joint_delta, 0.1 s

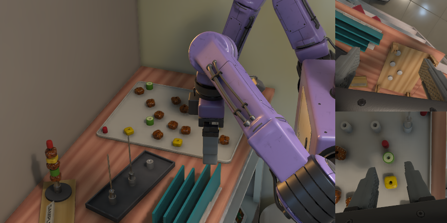R joints 156 16 -16 136 -73 -45 -18, 333 -450 110, -2 -54 -84, -100 5 0, 42. L joints 152 49 70 116 94 124 -159, 342 165 402, 0 0 -100, 0 100 0, 94. Torso joints 819. Base. Camera 313 1070 1089, 11 -82 -56, -99 -11 -3

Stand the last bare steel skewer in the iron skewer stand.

R502550389458511507480500 L500499500499500501499500 B500500500
